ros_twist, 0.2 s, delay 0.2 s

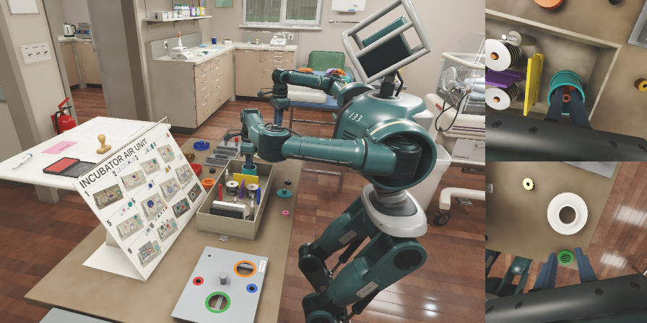R 330 -388 157, 0 1 -100, 34 -94 -1, 31. L 438 -109 65, 0 0 -100, -15 -99 0, 12. Base. Camera 377 952 630, 7 -89 -45, -100 -9 2

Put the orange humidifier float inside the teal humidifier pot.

right_twist: {linear: {x: 0.000, y: 0.000, z: 0.000}, angular: {x: 0.00, y: 0.00, z: 0.00}}
right_gripper: {position: 0.031}
left_twist: {linear: {x: 0.000, y: 0.000, z: 0.000}, angular: {x: 0.00, y: -0.02, z: -0.04}}
left_gripper: {position: 0.027}
cmd_vel: {linear: {x: 0.000, y: 0.000}, angular: {z: 0.00}}
